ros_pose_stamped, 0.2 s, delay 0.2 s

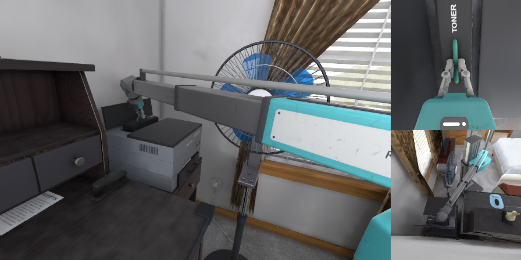R 322 -1043 174, -31 -30 -90, -71 70 1, 7. Camera 467 -45 437, -41 -86 -31, -91 41 7
pose: {position: {x: 0.3222, y: -1.0428, z: 0.1742}, orientation: {x: 0.376, y: -0.900, z: 0.083, w: 0.206}}
gripper: {position: 0.0073}

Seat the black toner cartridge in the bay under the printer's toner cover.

pose: {position: {x: 0.3223, y: -1.0433, z: 0.1408}, orientation: {x: 0.376, y: -0.900, z: 0.083, w: 0.205}}
gripper: {position: 0.0000}
